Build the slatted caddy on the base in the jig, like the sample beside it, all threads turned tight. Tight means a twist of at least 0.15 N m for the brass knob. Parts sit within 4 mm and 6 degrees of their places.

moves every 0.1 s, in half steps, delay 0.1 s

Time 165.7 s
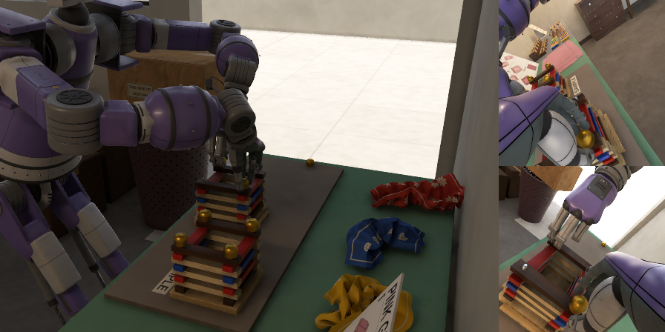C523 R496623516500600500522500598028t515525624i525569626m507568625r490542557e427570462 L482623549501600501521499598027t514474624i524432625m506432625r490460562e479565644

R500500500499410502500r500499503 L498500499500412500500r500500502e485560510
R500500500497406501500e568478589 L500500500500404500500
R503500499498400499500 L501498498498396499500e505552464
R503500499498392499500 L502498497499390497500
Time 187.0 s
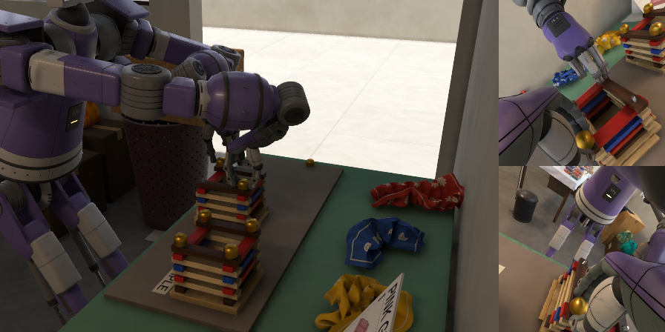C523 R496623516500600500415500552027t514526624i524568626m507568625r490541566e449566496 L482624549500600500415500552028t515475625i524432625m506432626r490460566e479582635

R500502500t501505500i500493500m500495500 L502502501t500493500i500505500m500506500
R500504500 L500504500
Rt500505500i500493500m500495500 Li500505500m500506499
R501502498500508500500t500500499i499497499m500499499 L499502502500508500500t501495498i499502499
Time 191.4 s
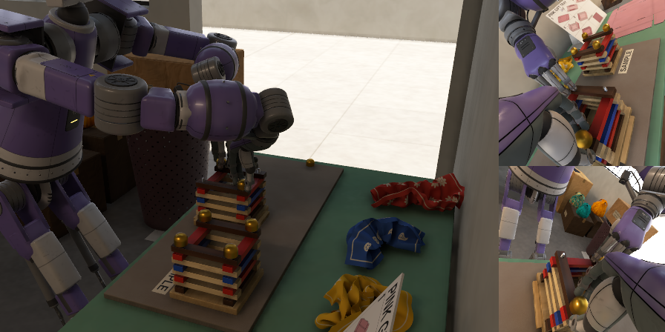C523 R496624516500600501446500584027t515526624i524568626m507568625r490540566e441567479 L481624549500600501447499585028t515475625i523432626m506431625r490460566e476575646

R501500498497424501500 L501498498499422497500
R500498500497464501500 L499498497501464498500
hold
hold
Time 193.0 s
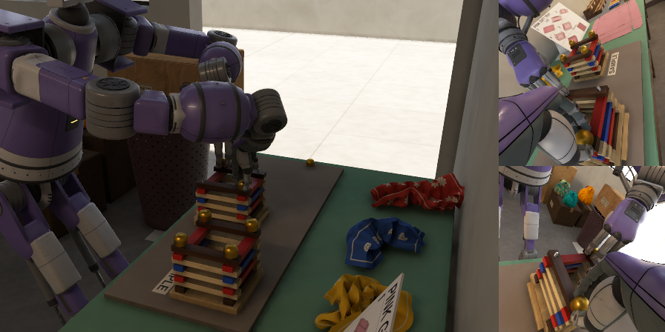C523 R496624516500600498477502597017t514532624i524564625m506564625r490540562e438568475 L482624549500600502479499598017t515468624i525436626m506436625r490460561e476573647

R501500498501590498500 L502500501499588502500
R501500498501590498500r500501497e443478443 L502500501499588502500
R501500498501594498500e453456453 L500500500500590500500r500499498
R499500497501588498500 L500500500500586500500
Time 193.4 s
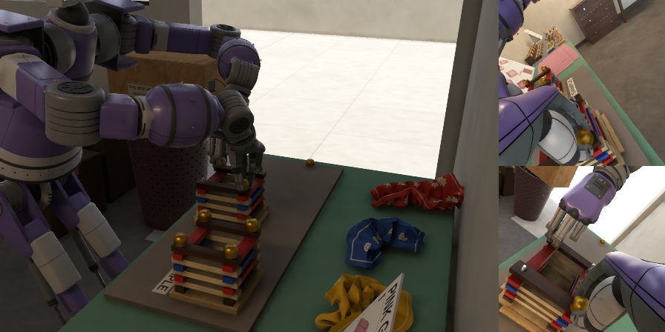C523 R496624516499600499542501591017t515532624i524564625m506564625r490541558e426566461 L482624549500600500542500591017t515468624i525436626m506436625r490460559e480568643

R499500497501578498500i498485495r500501498 L500500500500578500500
R498500499500574500500e487482487 L500500500500574500500t503476491i497515495m499512495r500499499
R500500500500576500500e490522494 L500500500500576500500t503474490i497516494m499513495e520500435
R500500500500580500500r500501499e495558501 L500500500501582498500r500499499
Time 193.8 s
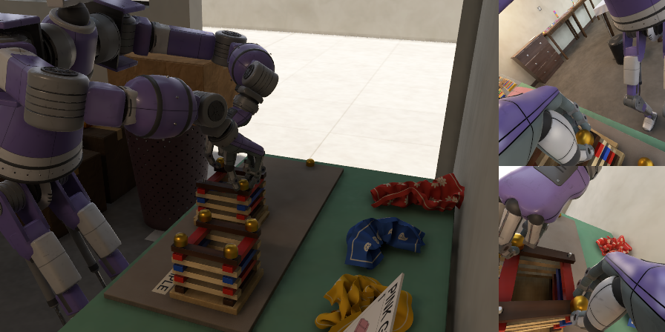C523 R496624516499600499585501553017t515532624i524564625m507564625r490542556e421559456 L482624549500600499585501553018t516469624i525436626m506437625r490458557e484570630

R501500498501588498500e508560514 L500500500501588498500m500511496r500499499
R503500499501600498500 L500500500501598498500
R503498499499596497500 L500500500501594498500
R503498499498556499500 L500500500501554498500
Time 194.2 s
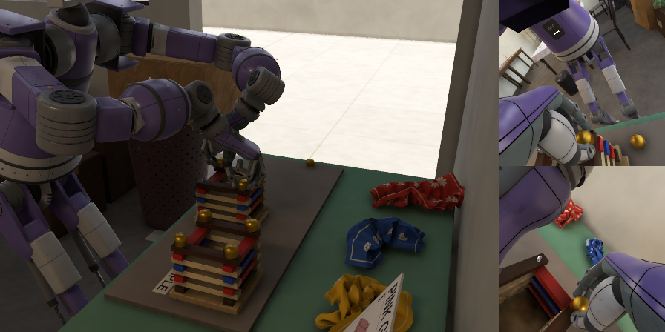C523 R496624516499600501599501489017t514531624i525563625m507564625r490543556e423569458 L482624548500600499599500489017t518469624i525436626m505438625r490457556e487570613

L499500502501518498500
Rt506526490i497487496 Lt497474490
hold
hold
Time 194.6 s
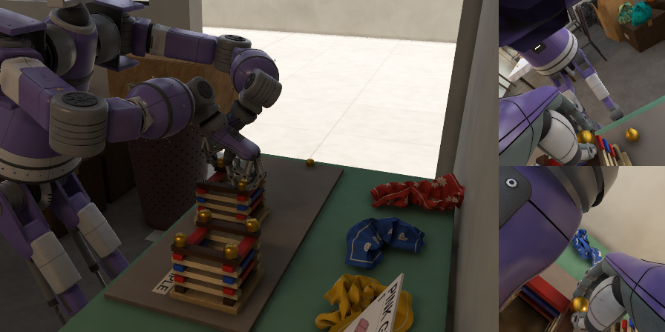C523 R496624517499600501596501473017t513531624i524562625m507564625r490543556e426571462 L482624548500600499596500473017t519469624i525437625m505439625r490457556e487570608

Rt504517494i498492497m499492497 Lt498482494i498510497m501506497
R501496498t500504499i500498499m500498499 L499498502t500496499i499502499m500502499
Rt499500500i500501500m500501500 Lt501501500i500499500m500499500
R501498498500494500500t499499500i500501500m501502500 L502498501500494500500t501501500i500498500m500499500
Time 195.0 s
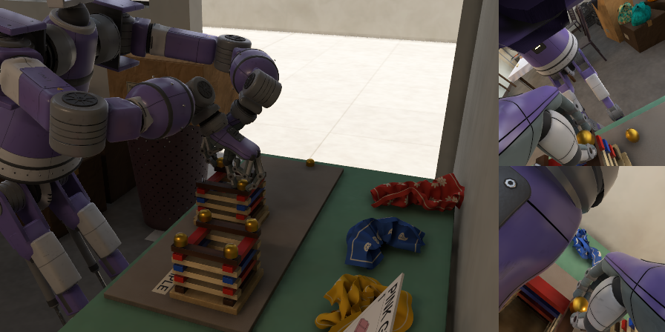C523 R496624516499600500596501473020t514528624i524563625m506564625r490543556e426571462 L482624548500600500596500473020t519471625i524436625m505438625r490457556e487570608

R501498498500460500500t499499500i500502500m500503500 L502498501500460500500t500501500i500498500m500498500e499496532
R499500497500422500500t499499500i500502500m500503500 L501500503501422498500t500501500i500498500m500498500
R498500499500404500500t500498499i500503500m500503500e462474466 L501500503501404498500t500503500i500497500m500497500
R498502499502402501500m500501500 L500502500500402500500m500497500
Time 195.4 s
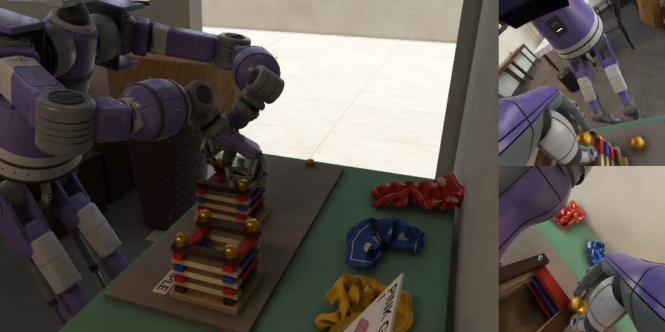C523 R496624516499600500600501510024t513527624i524566625m507567625r490543556e422569458 L482624549501600500599499510023t519472625i525433626m505435625r490457556e487569614

R501500498502406501500e492470490 L502500501497406501500r500500501e484496586
R503498499503414499500t500499500r500499502 L502500501497414501500t498501500r500502505
R503498499501418498500 L499498502498418499500t497500500i499500500m501500500r500501505
R502500501500418500500r500499502 L497500501500418500500m501500500r500501505
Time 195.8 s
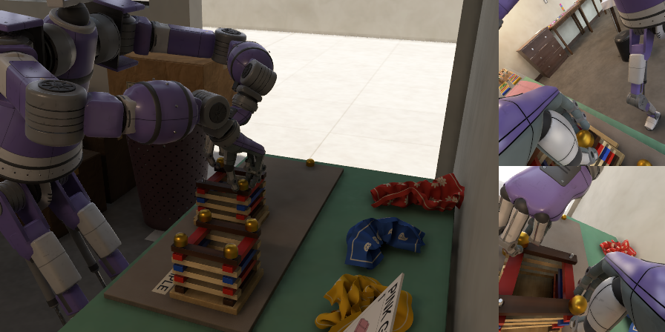C523 R496624516499600499567501575027t513525624i524568625m507568625r490542557e421565456 L482624549501600501566499575028t517475625i524431626m505432625r490459560e483569635

R502500501500416500500t501500501r500499503 L500500500500416500500t498500500r500501505
R500500500502414501500 L500500500497416501500r500501505e480482549
R500500500502416501500t501500500 L497498501497418501500
R500498500501446498500 L497498501497448501500
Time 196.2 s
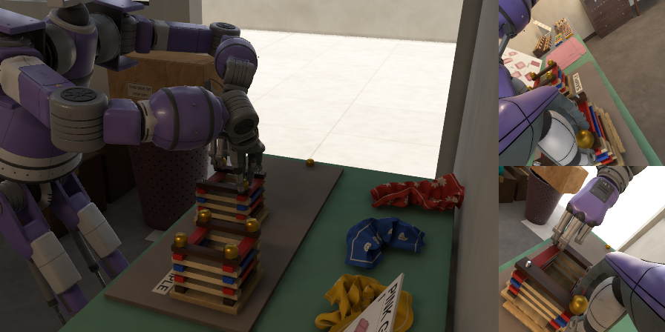C523 R496624516499600500511500599028t514525624i524568625m507568625r490541560e430570465 L482624549501600501511499599028t516475625i524431626m506432625r490459565e479566646

L500498500500478500500
Rr500500502 L501500498500496500500
R500502500r500499504
hold
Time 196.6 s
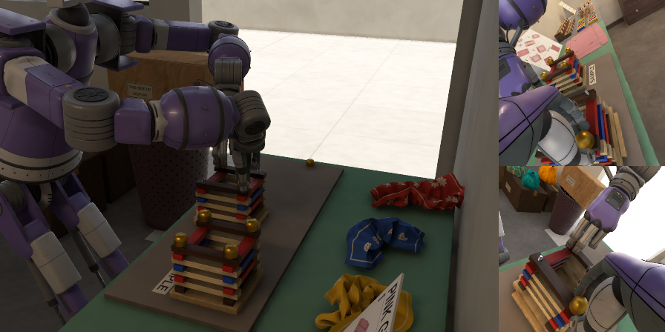C523 R496624516500600500502500600027t514525624i524568625m507568625r490541561e431570466 L482624549501600500501500600028t516475625i524431626m506432625r490459566e478566646

Ri499500500r500500502
Rr500500501
Rt501504500i500495500m500495500r500500502 Lt499494500i500506500m500505500
R501502498t501510500i500495500 L500502500
Ri500497500m500495500r500500502 Lt500494500i500506500m500505500
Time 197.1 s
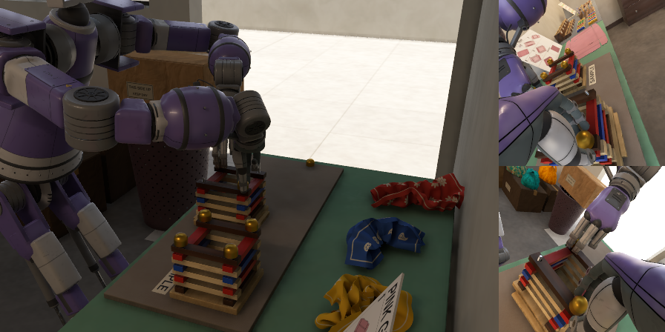C523 R496624516500600500502500600026t514526624i524567626m507567625r490540564e431570466 L482624549501600500501500600026t515474625i524432626m506433625r490459566e478566646

Rt501502499i499497499m499498499 Lt500496499i500503499m500502499
Rt501510496i499492497m499494497r500501498 L500502500502500501500t501486495i499507497m500506497r500500498
Rt502519493i498487496m499489495r500500497 Lt502476491i498511496m500511495r500500497
R500502500499516502500t502522492i498486496m500488495 L500502500500516500500t503473489i498513495m499513494
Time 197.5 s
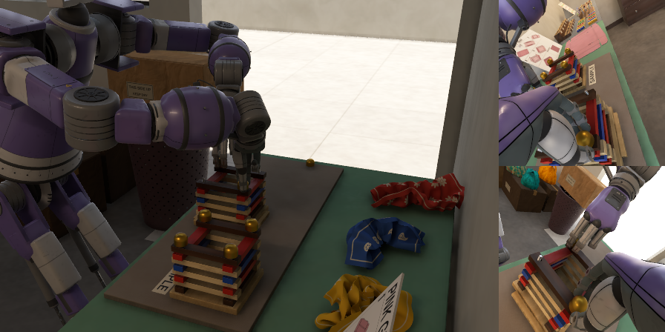C523 R496624516500600500502500600020t515530624i524566626m506565625r490540566e431570466 L482624549500600500501500600020t515470625i524436625m506436625r490459565e478566646

R498500499499552502500t502523492i498485496m500487495r500500497e467488466 L500502500500550500500t503474490i498513496r500500497
R499500497498580499500r500500497 L500500500500576500500r500500497
R499500497499588497500t505523492 L498500499500584500500i498514496
R501500498501580498500t508523492r500500497e465472465 L498500499500578500500t498476491i498515495m501510496r500500497
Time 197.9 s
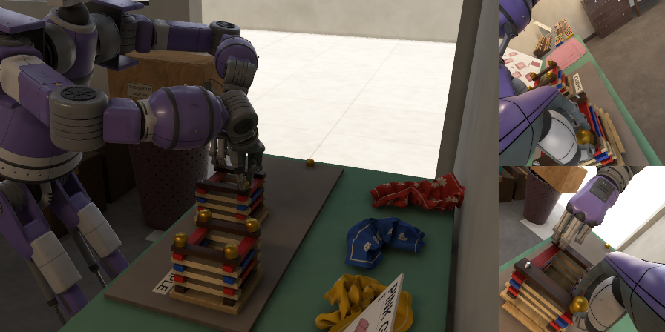C523 R496624516499600499541501591016t510532623i525563625m507564625r490540561e423567458 L482624549500600500539500592017t519468624i524436625m505438624r490459561e481567640

R501500498503548499500 L498498499500548500500
Rt510523492r500501497 Lt496476491r500499497
L499500502500504500500
Rt512523491r500501498 Lt495476491r500499498
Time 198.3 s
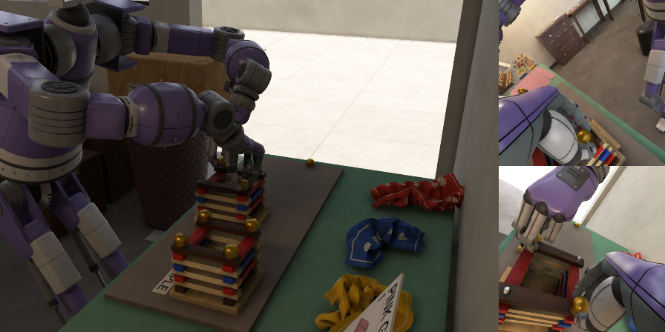C523 R496624516499600501566500575016t509532623i525562625m507564625r490541558e421565456 L482624549500600500564500577016t520468624i525436625m505438624r490459558e483569636

hold
Lt494476491r500499499
Rt512524491i496488495r500501499
hold
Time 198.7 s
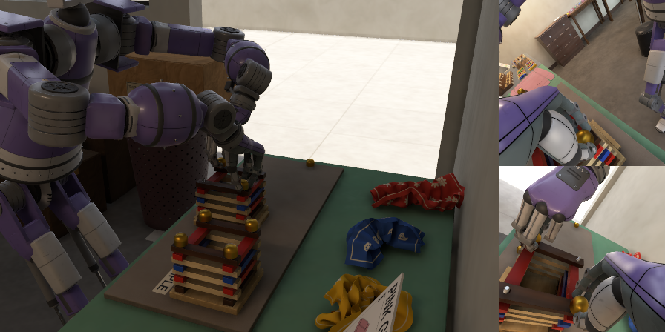C523 R496624516499600501565500576016t511532623i525562625m507564625r490542557e421565456 L482624549500600500564500577016t520468624i525436625m505438624r490458556e483569636

R501500498498508499500 L498500499501506498500t494476491
R501500498498536499500 L500500500501528498500
R500500500499564502500t512524491i497487496r500501500e490504494 L500500500500548500500t493476490
R502500501500560500500e490522497 L500500500500546500500
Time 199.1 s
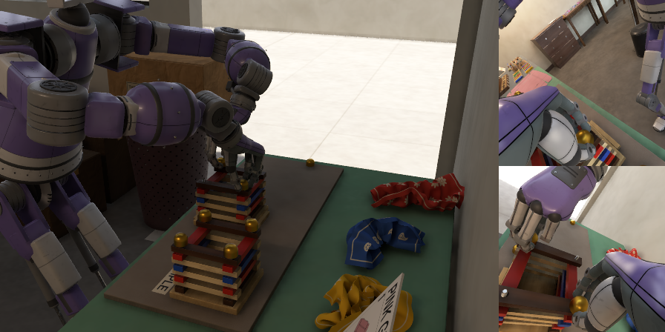C523 R496624516499600500573500568017t513531623i525563625m507563625r490543556e420564455 L482624549501600500570500571017t518468624i525437625m505438625r490457556e483569634

R503498499501532498500 L500500500500524500500
hold
hold
hold
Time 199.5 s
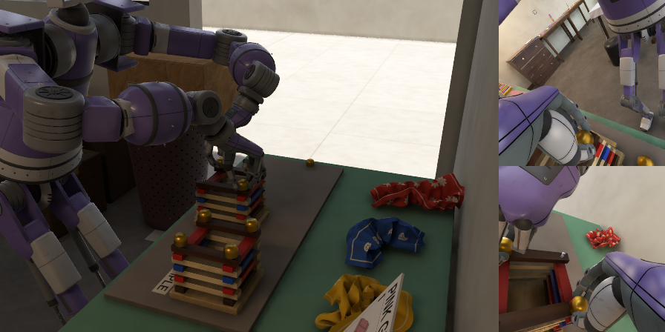C523 R496624516500600500589500546017t513531624i525563625m507563625r490543556e419567455 L482624549500600500583500555017t518469624i525437625m505438625r490457556e485570629

Lt492476490i497513496
Rt512525490i496486495
hold
hold
Rt506513496i498493498m499494498 L500498500t496487496i499506498m501505498
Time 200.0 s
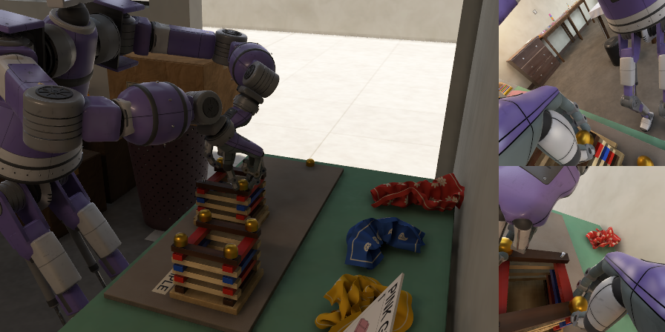C523 R496624516500600500589500546017t514531624i524563625m507562625r490543556e419567455 L482624549500600500583500555017t517469624i524437625m505437625r490457556e485569629

R500498500t499500500i501500500m500501500 Lt501500500i501500500m500501500
Rt499499500i501501500 Lt500501500i500499500m500499500
R500494500t500499500i500501500m501502500 L500494500t500501500i500499500m500499500
R500478504499498502500t500499500i500502500m500502500 L500476500t499501500i499498500m500498500
R497462510499492502500t500498500i500502500m500503500 L503454502t499502500i500497500m500498500
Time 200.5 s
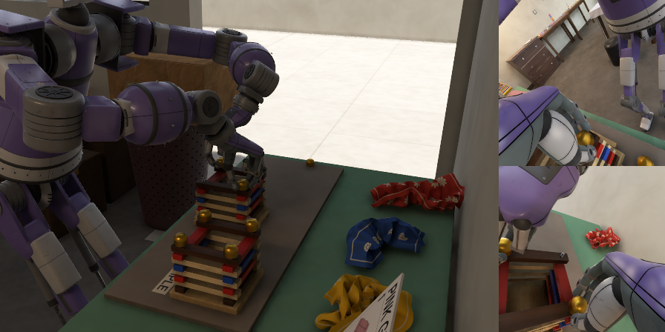C523 R496624516500600500589500546021t513528624i525565626m507564625r490543556e419567455 L482624549500600500583500555021t518471624i524435626m505435625r490457556e485569629

R494464522500476500500t501493500i500507500m500507500r500498504 L518448517501492498500t498507500i500493500m500493500r500501504e498470520
R491478534500462500500t501494500i499506500m500506500r500497506 L534458537500482500500i500494500m501494500r500501505e491472539
R488488547500452500500r500497507 L558474563500468500500t498505500r500501506e480480560
R486496555500446500500t501499500i499501500r500499506 L579492582500460500500r500501505e471492571
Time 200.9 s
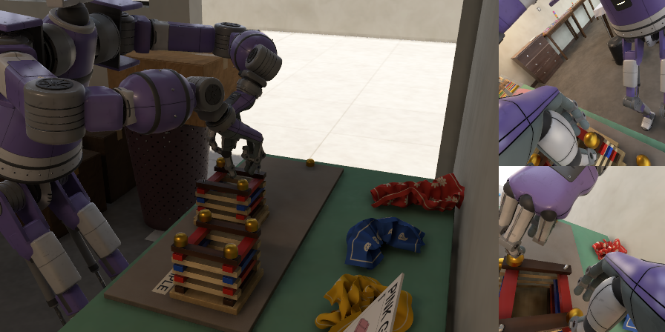C523 R495617520500600500580500560032t514523624i525571626m507570625r490541559e420563456 L486614553501600500580500560032t517476624i524429626m506430625r490458559e484564634

R486500555500444500500r500500504 L587500592500456500500r500501505e468494569
R486502555500442500500 L591502594502454501500e469494560
R486500555500442500500r500500501 L593500595500452500500e471494553
R485500556500440500500r500500501 L594500596500452500500e471494545
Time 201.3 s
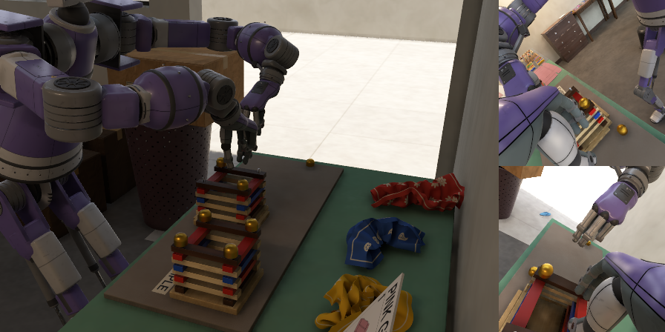C523 R492617532500600499550501587035t515522624i524572626m507572625r490540565e427565461 L504613571500600500557500582035t515478624i524428626m506428625r490459565e478562648

R486500555499442502500 L590500595500454500500
R486498555500442500500 L592502596501452498500
R486502555500442500500 L591514594503452499500
R486502555500442500500 L587528589503456499500
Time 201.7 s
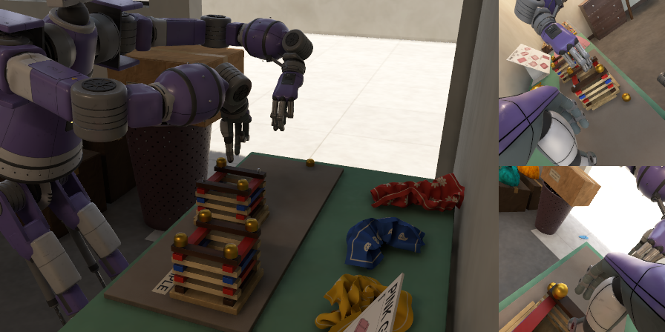C523 R488616544500600499508501600035t515522624i524572626m507572625r490540566e435568470 L524613592500600500524500597035t515478624i524428626m506428625r490459566e473562655

R486506555499442502500 L581556583501460498500
R486514555500442500500 L571582573501464498500e511524481
R487542553500444500500 L553602552501472498500e514534473
R487572548500448500500 L536606533501482498500e517544464
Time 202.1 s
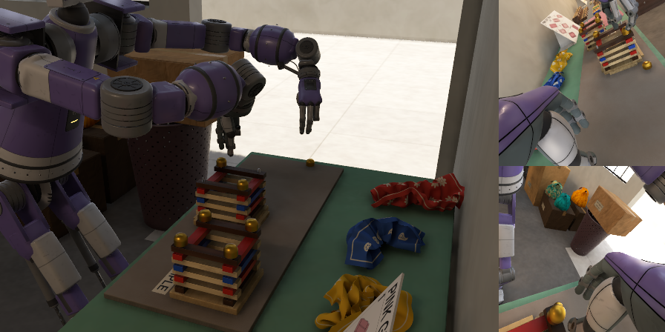C523 R485618555500600499465501594035t515522624i524572626m507572625r490540566e444570484 L541624610499600500494500600035t515478624i524428626m506428625r490459566e473566654

R490596536500460500500 L519592516501492498500
R493604524500474500500e504544556 L507564504
R496586511500488500500 L501532498
R500556504
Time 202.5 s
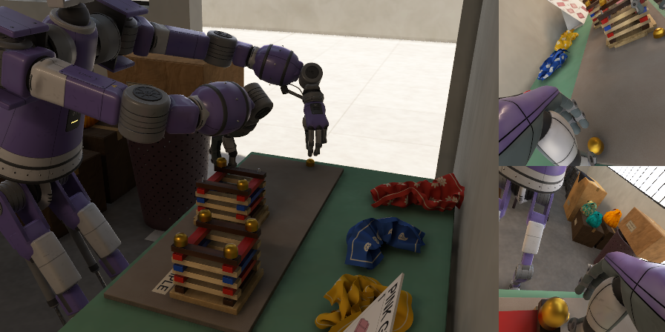C523 R483637564499600500439500579034t515522624i524572626m507572625r490540566e447579499 L546643615500600500485500599035t515478624i524428626m506428625r490459566e476574647

R500530500 L498502499500500500500
hold
hold
hold
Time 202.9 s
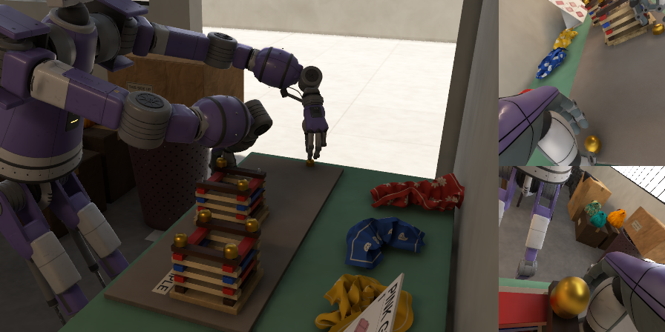C523 R483644564500600500438500578034t515522624i524572626m507572625r490540566e446583502 L546644615500600500485500599035t515478624i524428626m506428625r490459566e476575646

hold
hold
R500498500
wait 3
R500512500 L499512497
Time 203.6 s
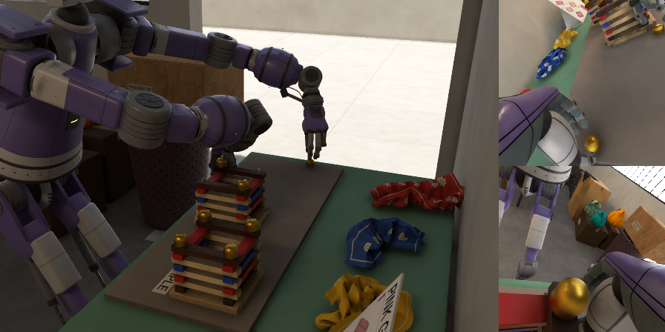C523 R483644564500600500438500578034t515522624i524572626m507572625r490540566e446582502 L546644615500600500485500599035t515478624i524428626m506428625r490459566e476575646

R500522500 L500522496
R499526502 L500526496
R500524500 L501522498
R500520500 L502520501
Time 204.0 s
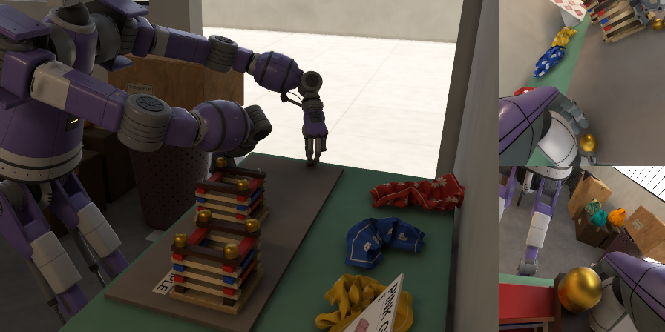C523 R483648564500600500438500578034t515522624i524572626m507572625r490540566e446584503 L546648614500600500485500599035t515478624i524428626m506428625r490459566e477577644

R500516500 L500516500
L500508500
hold
hold
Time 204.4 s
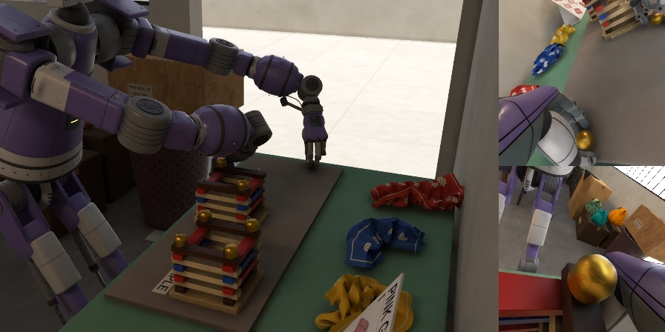C523 R483651564500600500438500578034t515522624i524572626m507572625r490540566e445586504 L546651614500600500485500599035t515478624i524428626m506428625r490459566e477578642

R500502500t500502500i500496499m500498500 Lt500497500i500503500m500503500
Rt500508500i500491499m500492500 L500502500t500491500i500509500m500508500
Rt500503500i500497500m500497500 Lt500498500i500501500m500501500
Rt501505499i499498500m499498499r500500499 Lt500492498i499504499m500503499r500500499
Rt501509497i499497499m499497498r500500497 Lt500497500i500505500m500504500r500500501
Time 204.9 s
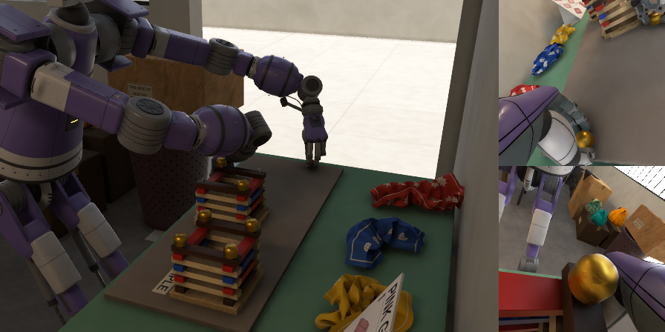C523 R483651564500600500438500578025t515527624i524566625m507567625r490540566e445586504 L546651614500600500485500599026t515473624i524433626m506433625r490459566e477579642

R502498501t502519495i499490498m499491497 L500498500i500505500m500504500
R500482500r500500497 L500482500t500504501i500499500m500504501
R500460500i499491498r500500497 L498460496500498500500t500494498i499502499m500501499r500500499
R500428500t501515495i499490497m500491497e510460476 L491426480500492500500t501486496i499505498m500504498r500500497
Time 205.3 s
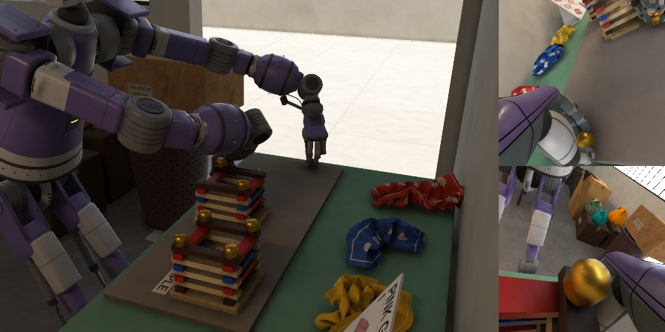C523 R483649564500600499438500578018t515532623i524565625m506565624r490540563e446586504 L546649614500600500485500599023t515473625i524435625m506436626r490459566e477578643

R500402500t501516495r500500497 L479406462500488500500t502479493i499511497m499508496
R500386500r500501497 L467402443500482500500t501484495r500500497e470442561
R499384497500498500500 L460410430500476500500t499507504i501499502m500499502r500500502e470448550
R498430496r500501497 L471448450499482502500t499508504i500496502m501497502r500500502e486472524
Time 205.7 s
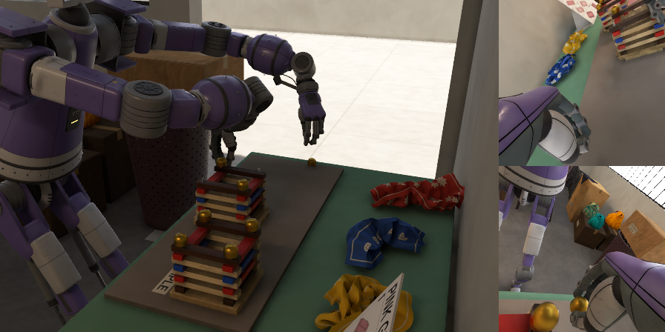C523 R483624564500600499438501578018t515531623i524564625m506565624r490541558e448573498 L539628603501600501472499596000t516456620i523443624m506443623r490459563e471565658

R499476497 L489482479t499512504i501495502m501495503
Li500498500m500499501r500500501
Rr500501499
hold
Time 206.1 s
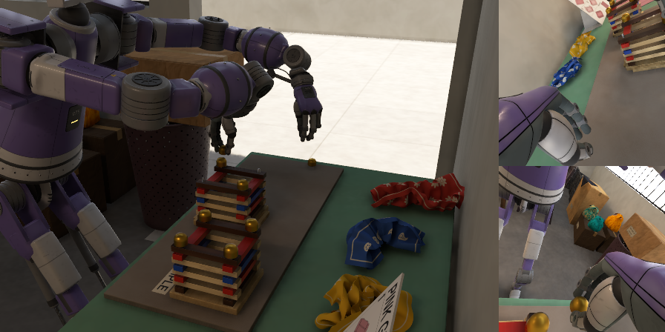C523 R483621564500600499437500578018t515531623i524564625m506565624r490542556e448571497 L538625601500600501469499595013t515467624i524439625m506439625r490459566e470564658

R498498499
R499482495 L500500500
R498462487500496500500
R490458459500488500500
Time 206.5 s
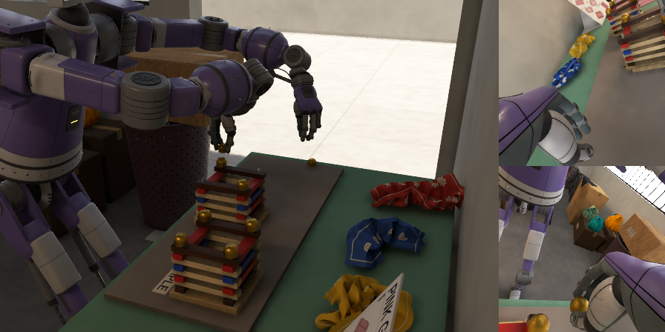C523 R483618562500600499436500577018t515531623i524564625m506565624r490543556e448570496 L538625601500600501469499595014t515467624i524439625m506439625r490460566e470564658

R481466423500480500500
R472480395502474501500e474488431
R468494381502470501500e467490427
R469502379500470500500e463496429
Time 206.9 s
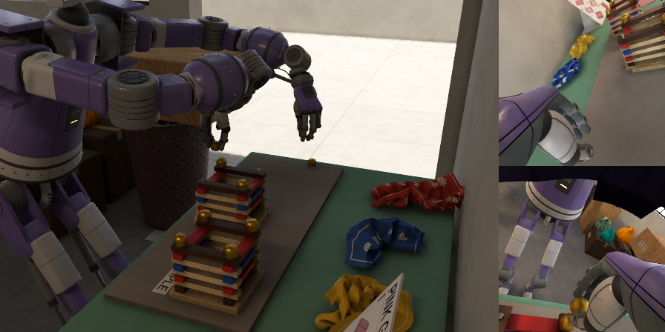C523 R477613542501600500424500565018t515531623i524564625m506565624r490543556e443567482 L538625601500600501469499595014t515467624i524439625m506439625r490460566e470564658

R473510393499472502500e466502445
R481524426499480502500e477508465
R490540462499490502500
R495536485499496502500
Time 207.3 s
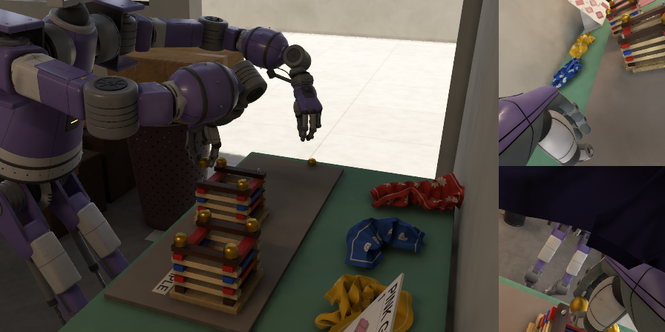C523 R473616526500600501415500553018t515531623i524564625m506565624r490543556e438568474 L538625601500600501469499595014t515467624i524439625m506439625r490460566e470564658

hold
R500502500
hold
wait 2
R500500500
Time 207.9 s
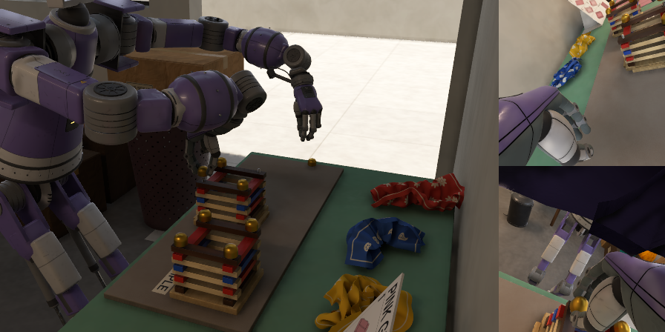C523 R473620525500600500415500553018t515531623i524564625m506565624r490543556e437570474 L538625601500600501469499595014t515467624i524439625m506439625r490460566e470564658

R500502500
R500504500
R500508500t503517494i498490497
R500510500
R499512502
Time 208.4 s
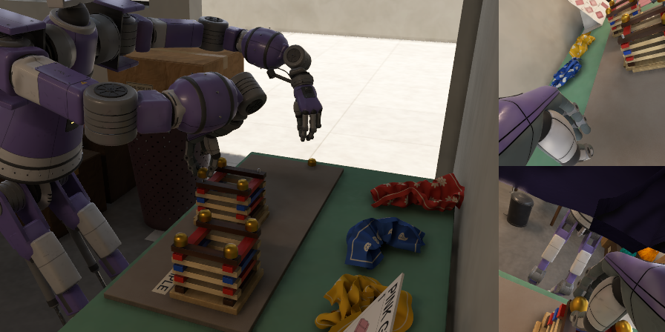C523 R473621525500600500415500553018t516531623i524564625m506565624r490543556e437570474 L538625601500600501469499595014t515467624i524439625m506439625r490460566e470564658

R500510500
R500506500
hold
Rt501516495i498490497
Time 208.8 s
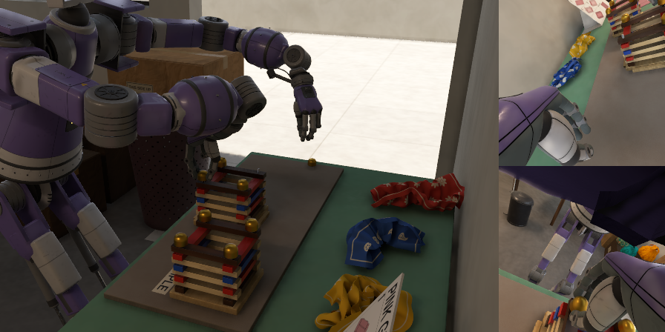C523 R473623525500600500415500553018t516531623i524564625m506565624r490543556e437572474 L538625601500600501469499595014t515467624i524439625m506439625r490460566e470564658

hold
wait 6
Rt500508498i499495499m500496499 L501500503500492500500t500506500i500494500m500494500
Rt500499500i500499500m500499500 L503500507500482500500t500511500i500489500m500489500
Ri500501500m500501500 L507500511500466500500
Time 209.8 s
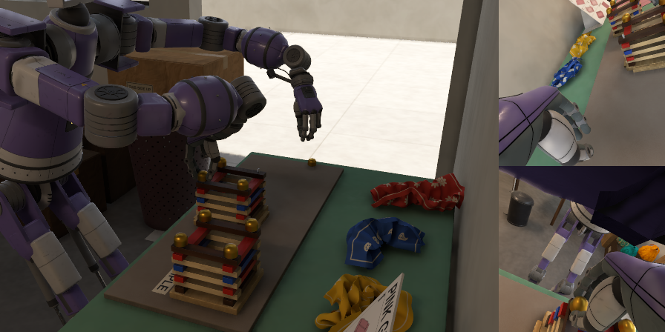C523 R473623525500600500415500553018t516531623i524564625m506565625r490543556e437572474 L538625601500600501467499594016t515468624i524438625m506438625r490460566e470564659

R501494498t500498500i500501500m500502500 L511500516500454500500
R501476498500502500500t500498500i500502500m500502500 L512500519500448500500
R500456496500508500500t500497500i500502500m500502500 L511500521498446499500
R500450484500522500500t500496500i500504499m500503499r500500501 L509500520498444499500
